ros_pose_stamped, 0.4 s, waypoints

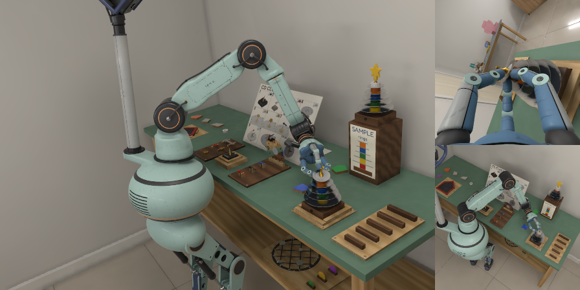R 126 -537 136, -69 -69 -20, 15 14 -98, 12, tips 0 -14 146, 12 7 146, -12 7 147. Base. Camera -850 -1127 742, 62 68 -39, 68 -71 -15
pose: {position: {x: 0.1257, y: -0.5366, z: 0.1356}, orientation: {x: -0.300, y: -0.715, z: 0.585, w: 0.238}}
gripper: {position: 0.0115}
thumb: {thumb_x: 0.0000, thumb_y: -0.0138, thumb_z: 0.1461}
index: {index_x: 0.0120, index_y: 0.0071, index_z: 0.1461}
middle: {middle_x: -0.0117, middle_y: 0.0067, middle_z: 0.1466}
base: {forward: 0.0000, left: 0.0000, turn_left: 0.000}

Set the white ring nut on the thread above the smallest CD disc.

pose: {position: {x: 0.1324, y: -0.5295, z: 0.1327}, orientation: {x: -0.300, y: -0.715, z: 0.585, w: 0.238}}
gripper: {position: 0.0124}
thumb: {thumb_x: 0.0000, thumb_y: -0.0146, thumb_z: 0.1469}
index: {index_x: 0.0126, index_y: 0.0073, index_z: 0.1461}
middle: {middle_x: -0.0121, middle_y: 0.0068, middle_z: 0.1467}
base: {forward: 0.0000, left: -0.0001, turn_left: 0.000}
